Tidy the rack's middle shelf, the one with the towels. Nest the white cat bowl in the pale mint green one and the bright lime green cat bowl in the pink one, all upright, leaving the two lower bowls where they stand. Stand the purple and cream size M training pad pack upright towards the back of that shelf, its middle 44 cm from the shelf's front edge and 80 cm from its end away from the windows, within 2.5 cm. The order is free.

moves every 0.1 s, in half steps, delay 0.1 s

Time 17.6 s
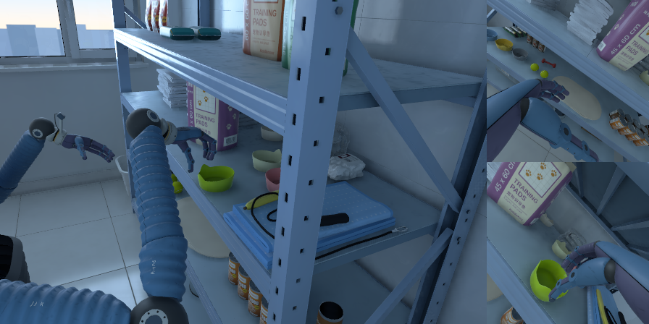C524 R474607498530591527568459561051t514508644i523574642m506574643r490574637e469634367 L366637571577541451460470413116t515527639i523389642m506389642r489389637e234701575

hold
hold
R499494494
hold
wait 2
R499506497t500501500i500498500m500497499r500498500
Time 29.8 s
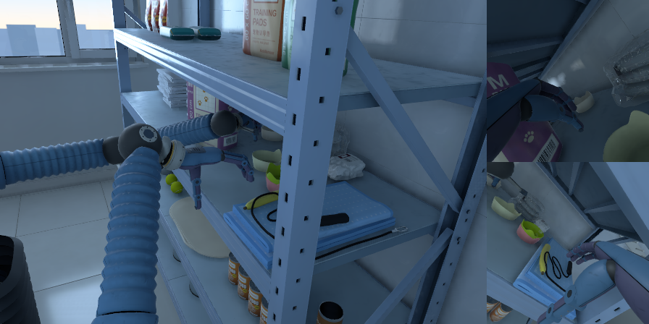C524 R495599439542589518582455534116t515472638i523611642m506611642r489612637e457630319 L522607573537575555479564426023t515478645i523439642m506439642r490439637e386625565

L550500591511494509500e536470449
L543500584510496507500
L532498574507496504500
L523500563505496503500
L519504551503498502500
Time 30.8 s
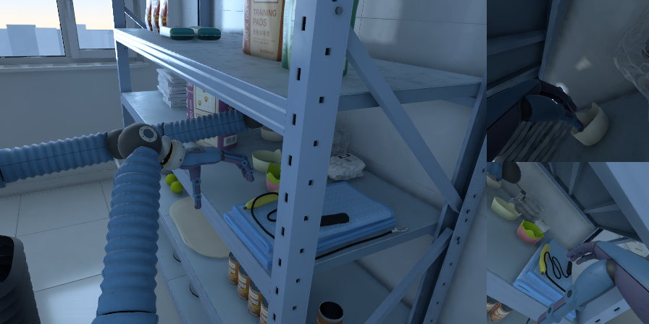C524 R495599439542589518582455534116t515472638i523611642m506611642r489612637e457630319 L540607606524571566476570433023t515478645i523439642m506439642r490439637e399611543

L498498511
L495498504501500498500
hold
hold
hold
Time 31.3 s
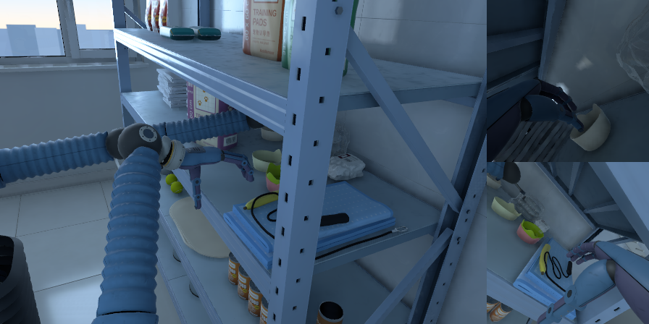C524 R495599439542589518582455534116t515472638i523611642m506611642r489612637e457630319 L541607609523571567477571433023t515478645i523439642m506439642r490439637e401609539

hold
hold
R496496502 L490496501
R495494504 L487494498
R494494506
L491496499
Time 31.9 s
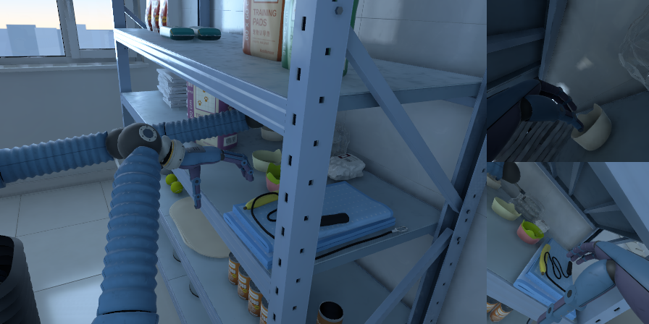C524 R495599440542589518582455534116t515472638i523611642m506611642r489612637e457630319 L541607609523571567477571433023t515478645i523439642m506439642r490439637e400609541

hold
hold
R497496501 L495504504499500502500t500499500i500501500m500501501r500502500
L496516507496500502500t500497500m500500501
L495530511494500501500t500489500i500505498m500502499
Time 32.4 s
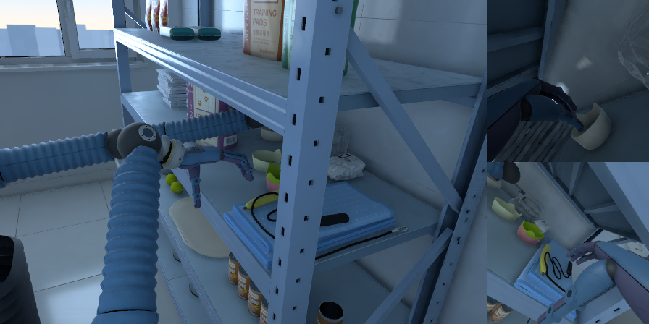C524 R495599440542589518582455534116t515472638i523611642m506611642r489612637e457630319 L541608610523571566476570433023t515478645i523439642m506439642r490440637e400610541

L497540512t500499500i500501500m500501500
L497542512497500501500m500501500
L496536507
L493524503
L492514502
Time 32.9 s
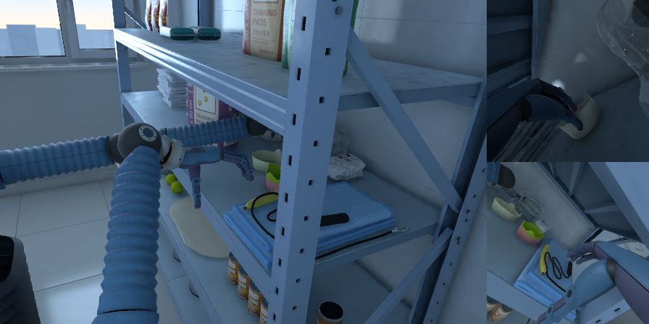C524 R495599440542589518582455534116t515472638i523611642m506611642r489612637e457630319 L541618612522573564476568431019t515476645i523441642m506441642r490441637e402613539

hold
L493498500
L493496500
hold
Lt500499500i500501500m500502500r500502500
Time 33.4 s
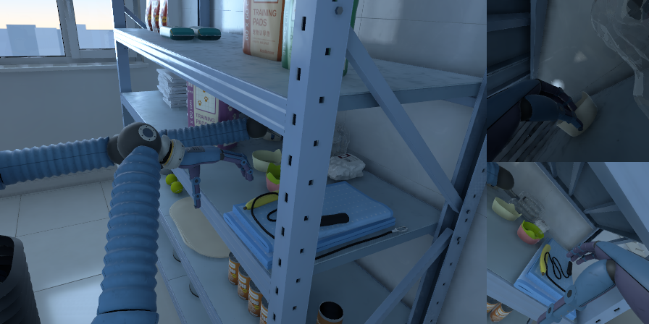C524 R495599440542589518582455534116t515472638i523611642m506611642r489612637e457630319 L542620612522573564476568431020t515476645i523441642m506441642r490441637e402614539

Lt500496500i500504500m500505500r500505500
Li500505500m500505500r500505500
L491496499t500496500i500505500m500505500r500505500
Lt500496499i500505500m500505500r500505500
Li500505500m500505500r500505500
Lt500496499i500505500m500505500r500502500
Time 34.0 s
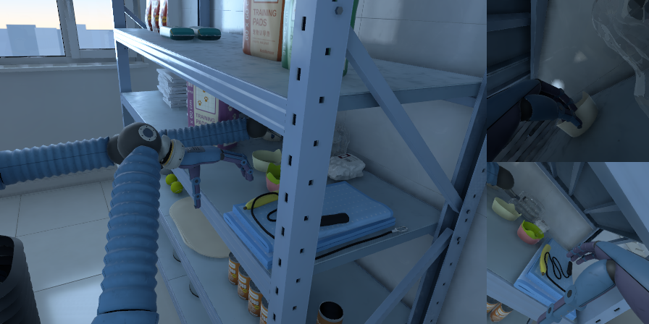C524 R495599440542589518582455534116t515472638i523611642m506611642r489612637e457630319 L541620613522573564476568431009t515471644i523447642m506448642r490447638e401614539

Lt500501500i500500499m500505500r500499500
Lt500495500i500503498m500501499r500501499
Lt500487499i499507496m500501498r500503499
Lt501478498i498511496m500503497
Lt501478498r500503499
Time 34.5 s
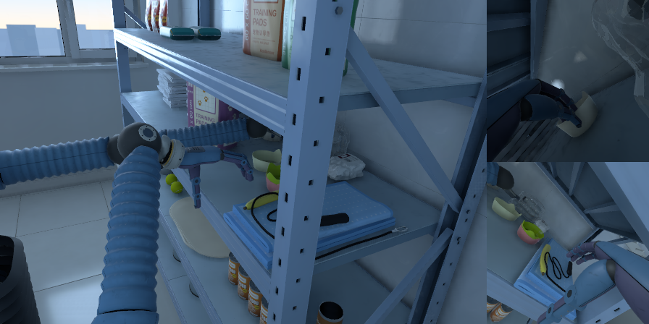C524 R495599440542589518582455534116t515472638i523611642m506611642r489612637e457630319 L541620612522573564476568431003t515469644i523449642m506452642r490449638e401614539

Lt502479498i498510496m500505498r500503499
R497496501 Li498511496r500504498
hold
hold
L491490499
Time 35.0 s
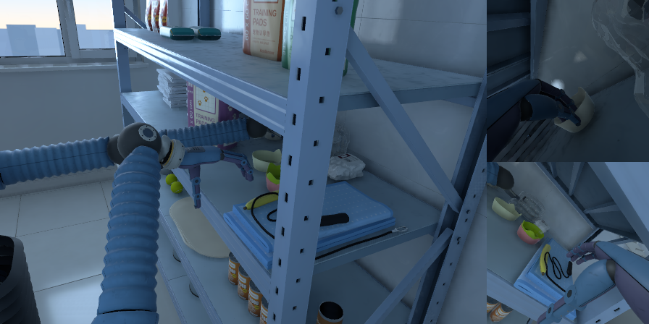C524 R495599440542589518582455534116t515472638i523611642m506611642r489612637e457630319 L541620612522573564476568431000t515466644i523450642m506453641r489450637e401614539

L491480496
L488468485499500502500
L484462473
L479460455495498504500
L477462441493498507500e498488499
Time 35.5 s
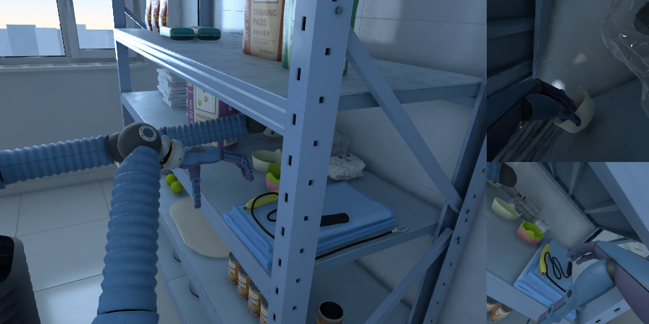C524 R495599440542589518582455534116t515472638i523611642m506611642r489612637e457630319 L540614609522574564475568431000t515467644i523450642m506453641r489450637e400613541

L475462426493500507500
L471468421493502507500
L472474416492506504500
L473474415493508503500
L472474412495510504500
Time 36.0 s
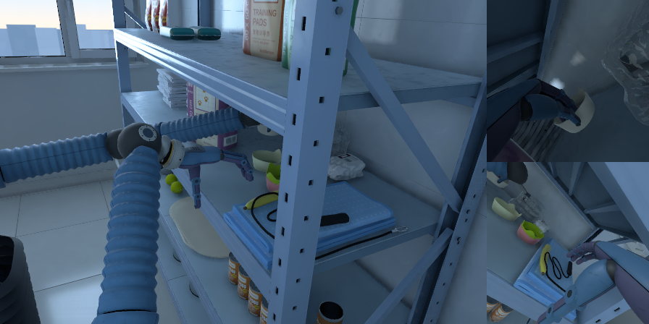C524 R495599440542589518582455534116t515472638i523611642m506611642r489612637e457630319 L534607590518579559471562427000t515467644i523450642m506453641r489450637e397613549

L472474412496512502500e496508509
L474476413494514501500e494508508
L475480411494516501500e497512505
L477484412496518499500e501516503
L479488412494518498500e500516500
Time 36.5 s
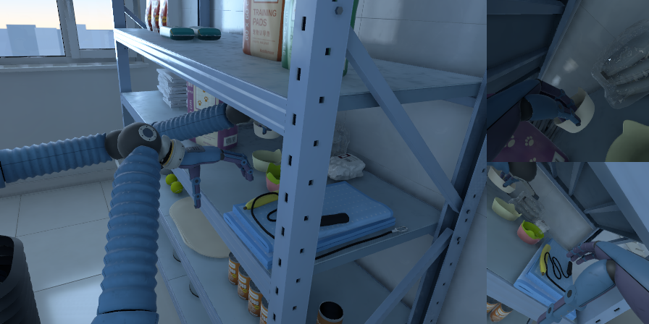C524 R495599440542589518582455534116t515472638i523611642m506611642r489612637e457630319 L528601566524581553461558429000t515467644i523450642m506453641r489450637e394616554

L480490415493518500500
L482490418492518502500
L487494426493518503500t503479497m499503499r500502499
L490498436493516503500
L492500451494512501500
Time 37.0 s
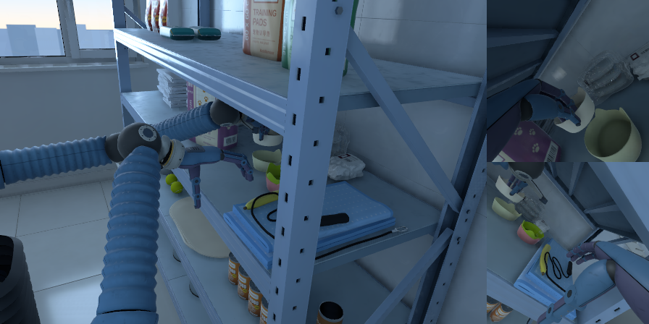C524 R495599440542589518582455534116t515472638i523611642m506611642r489612637e457630319 L524600543532584544449554433000t515467644i523450642m506453641r489450637e393619554

L492498466496508502500
L494496477496504502500e507498490
L496496488497502501500
L498496496
hold
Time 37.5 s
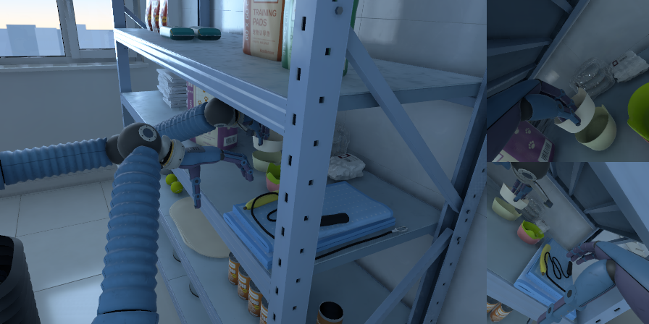C524 R495599440542589518582455534116t515472638i523611642m506611642r489612637e457630319 L524601534533586539444551435000t515466644i523450642m506453642r489449637e394620553

hold
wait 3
L499496502
hold
L499496502
hold
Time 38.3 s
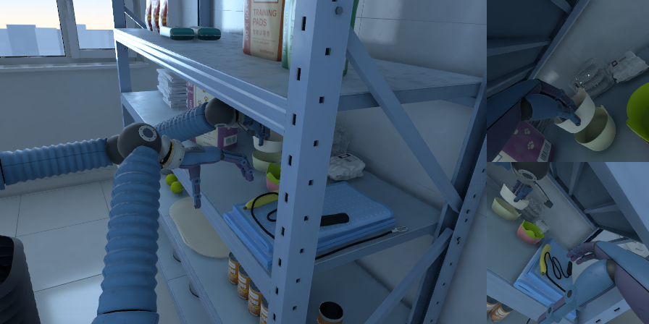C524 R495599440542589518582455534116t515472638i523611642m506611642r489612637e457630319 L524601534533586538444551435000t515466644i523450642m506453642r489449637e394620553

hold
L497500501
L498508499499498497500
L501522498499496497500
L501532498499494497500
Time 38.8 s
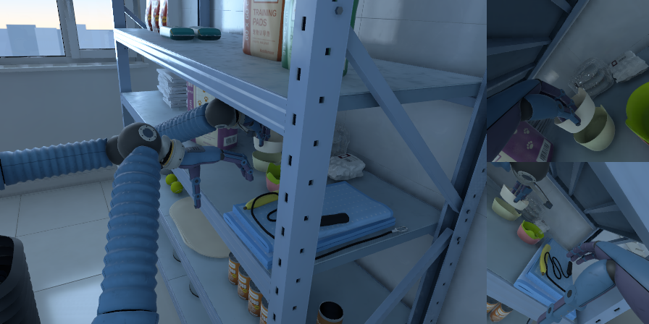C524 R495599440542589518582455534116t515472638i523611642m506611642r489612637e457630319 L524602534534586538444551434000t515466644i523450642m506453642r489449637e395621553

L500536500
L498536499
L497530501
L497522501
L496514499e497510501
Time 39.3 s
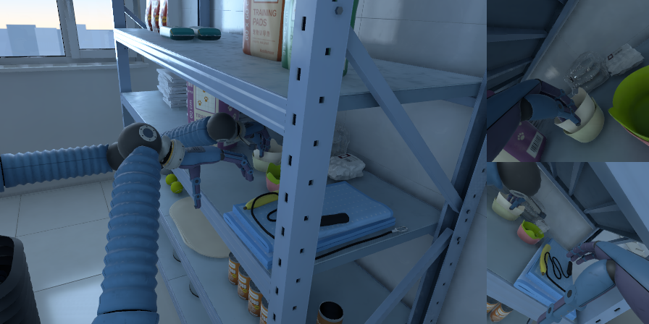C524 R495599440542589518582455534116t515472638i523611642m506611642r489612637e457630319 L525612533534586539447551433000t515466644i523450642m506453642r489449637e394628553

L496508499t502480498i497511495
hold
hold
hold
hold
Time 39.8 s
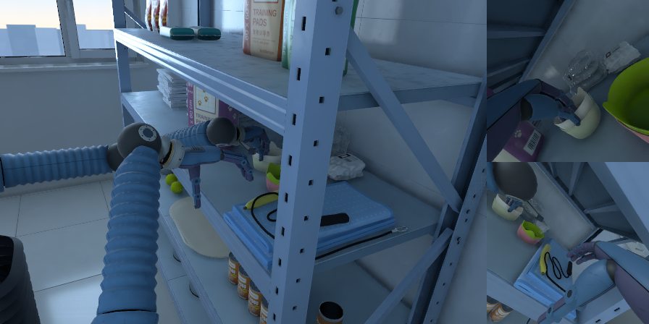C524 R495599440542589518582455534116t515472638i523611642m506611642r489612637e457630319 L525615533534586539447551433000t515466644i522450642m506453642r489449637e394629554

Lt501485498i499509496m500502499
Lt500495500i500503499m500501500r500501500
Lt500501500i500499500m500499500r500499500
hold
Li499499500m500499500r500499500
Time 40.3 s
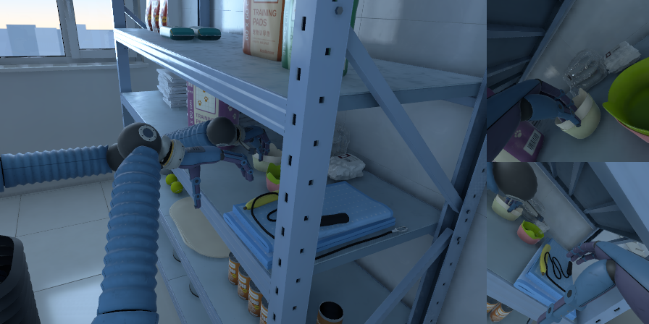C524 R495599440542589518582455534116t515472638i523611642m506611642r489612637e457630319 L525615533534586539447551433003t514468644i522449643m506452642r489448638e394629554

Lt500500501i500499500m500499500r500499500
Lt500502501i500497500m500497500r500497500
Lt500504501i500495500m500496500r500496500
Lt500504500
Li500499500
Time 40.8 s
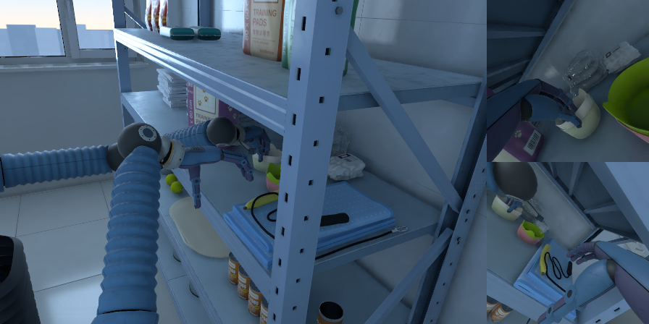C524 R495599440542589518582455534116t515472638i523611642m506611642r489612637e457630319 L525614533534586539447552433009t515471645i522445643m506448642r489445638e394629554

Lt500500499m500497500
Li501501500
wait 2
Lt500501500
Lt500502500i500499500m500499500r500499500
L497488501t500505500i500497500m500496500r500497500
L496478502t500504500
L496460502
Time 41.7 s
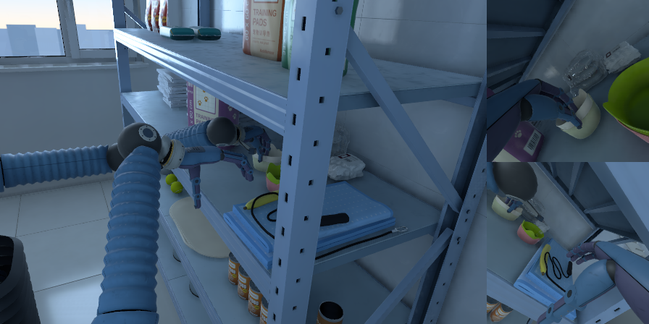C524 R495599440542589518582455534116t515472638i523611642m506611642r489612637e457630319 L525614533534586539447552433014t515473644i523444643m506444642r489443638e394628553

L493450503503502499500
L486448507506506502500t500504500i500496500m500497500r500496500
L476456518511510505500
L465474527516516508500e472490542
L456492531521522512500
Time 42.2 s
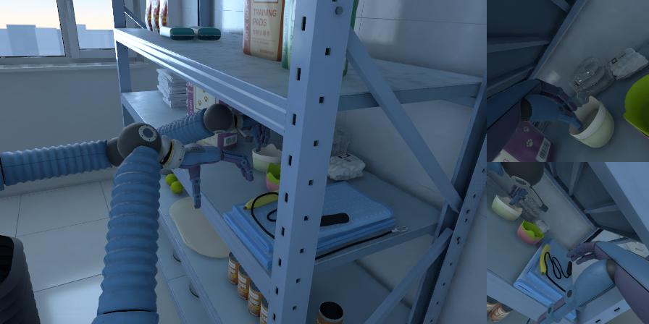C524 R495599440542589518582455534116t515472638i523611642m506611642r489612637e457630319 L522603535534584542443554438023t515477644i523439643m506439642r489438638e393623555

L447500532523526513500t500504500i500497500m500497500r500497500
L444504530524526514500t500508500i500494500m500493500r500494500
L441506531524526514500t500511500i500491500m500490500r500491500
L442508529524526514500t500511499i500489500m500489500r500489500e440508566
L441508531524526514500t500511499i500489500m500489500r500489500e436504563
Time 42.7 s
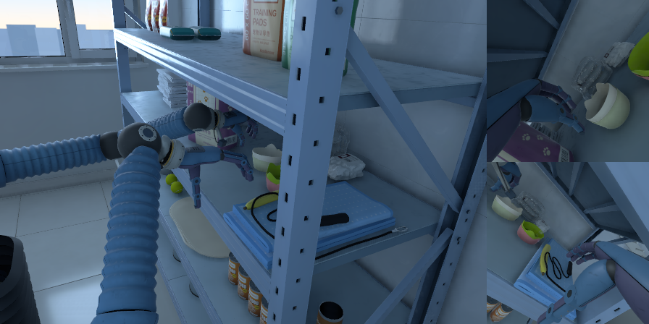C524 R495599440542589518582455534116t515472638i523611642m506611642r489612637e457630319 L509603544535578552426557465038t515485644i523432643m506432642r489431638e379624573

L440508530524528514500t500511499i500489500m500489500r500489500e433506561
L438506528524528514500t500512498i500489499m500489500r500489500e434506557
L438510528524526514500t500511498i500489500m500489500r500489500e429506556
L440510530524526511500t500511499i500489500m500489500r501489500e430502552
L440506530524526511500t500510501i500489500m500489500r501489500
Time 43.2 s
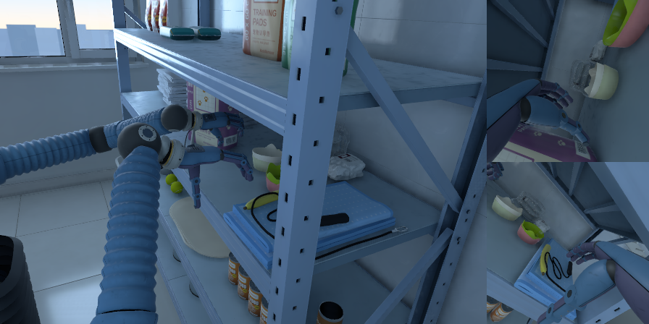C524 R495599440542589518582455534116t515472638i523611642m506611642r489612637e457630319 L494606552540569560414551498073t515503642i523414642m506414642r489414638e361624590

L438510531524526514500t500511500i500489500m500489500r500489500
L440510532524526514500t500512499i500489500m500489500r500489500
L441510535526526512500t501512497i500489500m500489500r500489499
L441510538526526512500t501511497i500489500m500489500r500489499
L443512539526526512500t500508497e414490536
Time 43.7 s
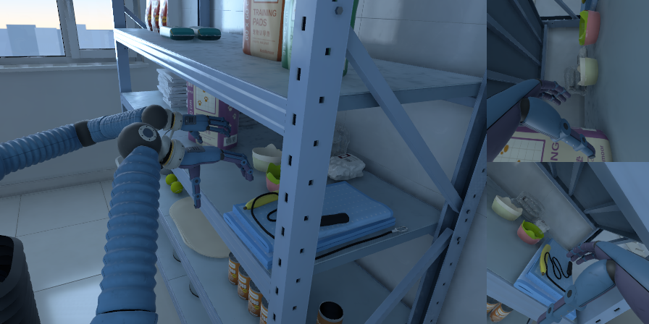C524 R495599440542589518582455534116t515472638i523611642m506611642r489612637e457630319 L479609560548559565413538531107t515519642i523396643m506396642r490396638e339623603

L445512540526526512500r500496500e410486534
L446512546526526512500
L449514548523526513500
L455514549524524511500
L461512548522522510500
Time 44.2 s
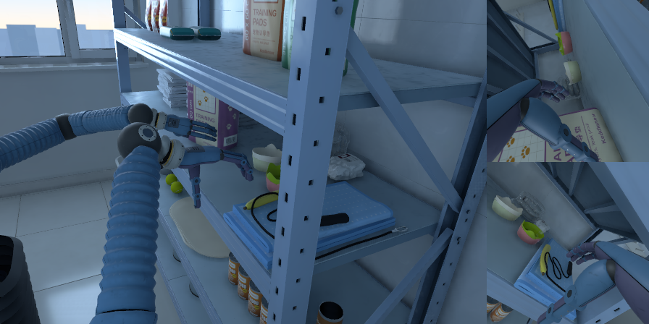C524 R495599440542589518582455534116t515472638i523611642m506611642r489612637e457630319 L465613571558548565421517558116t515527639i523389643m506389642r490388637e315620611

L467510543519518508500
L475506534514514507500
L484504521508508506500
L491500513505504503500
hold
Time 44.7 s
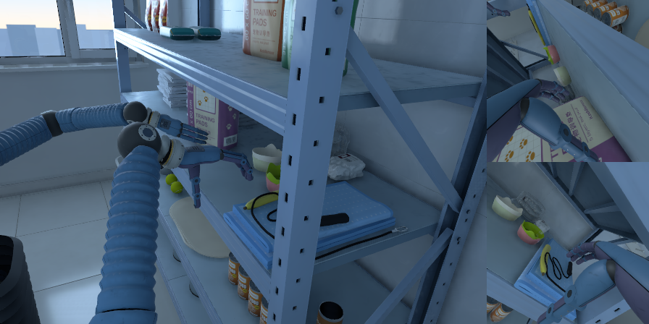C524 R495599440542589518582455534116t515472638i523611642m506611642r489612637e457630319 L458616581565542563430502571116t515527639i523389643m506389642r490388637e300618614

L497498501
hold
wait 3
L501496496
hold
L501496496
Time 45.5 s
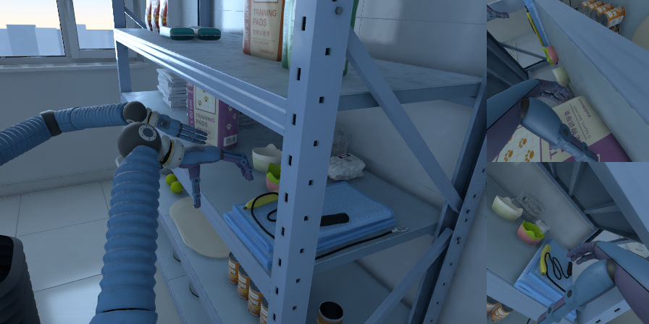C524 R495599440542589518582455534116t515472638i523611642m506611642r489612637e457630319 L458616582565542563430500572116t515527639i523389643m506389642r490388637e300618614

hold
hold
hold
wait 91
L503496507500502500500
L508498513
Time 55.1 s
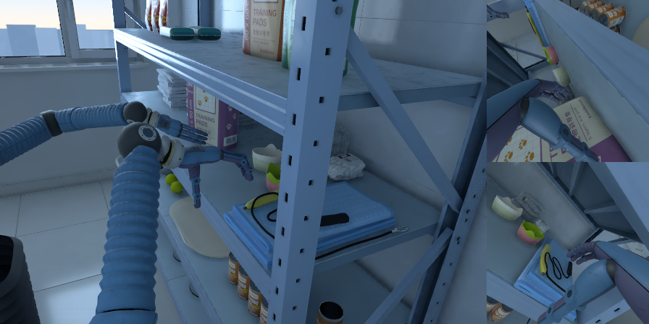C524 R495599440542589518582455534116t515472638i523611642m506611642r489612637e457630319 L458616582565542563430500572116t515527639i523389643m506389642r490388637e300618614

L516498523501504498500e506496499
L522500529501506498500
L521498530500506500500
L518498527
L516496527500510500500
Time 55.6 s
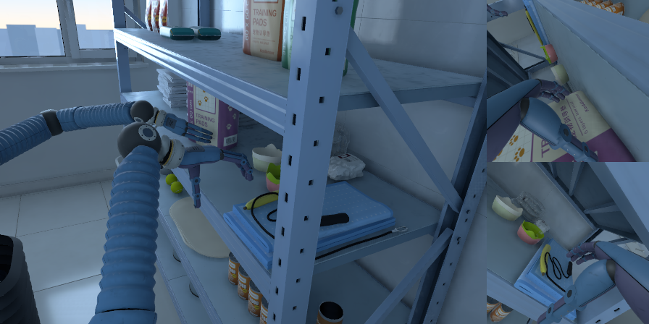C524 R495599440542589518582455534116t515472638i523611642m506611642r489612637e457630319 L463617588568542560433500575116t515527639i523389643m506389642r490388637e300618614

L513496530502516501500
L512496539502524501500
L515496543500532500500
L518496548500534500500t499498501
L523496549501534498500t498498501
